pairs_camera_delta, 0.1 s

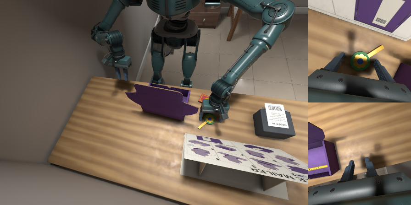R -171 -137 774, 3 73 69, -94 -20 26, 32. L 289 84 723, 8 68 73, -98 -7 18, 87. Base. Camera 726, -13 -47 -88

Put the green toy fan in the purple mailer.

R: position x=+0 y=+0 z=+0 | L: rotation rx=+0.0 ry=+0.0 rz=-0.1 grip=-36 | base forward=+0 left=+0 turn_left=+0.0
